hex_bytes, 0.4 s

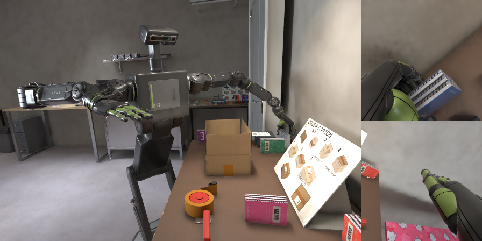R -155 180 602, 37 89 -28, 71 -46 -53, 28, tips 56 104 74, 26 141 100, 4 154 102, -18 145 98, -40 123 85. L 640 453 1331, -16 99 4, -95 -17 26, 60, tips 15 -10 124, 21 -84 126, 4 -85 125, -13 -85 121, -27 -87 110. Base. Camera 528, -2 23 97, 100 7 0

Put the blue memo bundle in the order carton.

800800800800800800B3A8008008008008008008008008008008008008008008008008008008008008007FC7FE7A38008018438007FF8428008008438007FF833800800800800
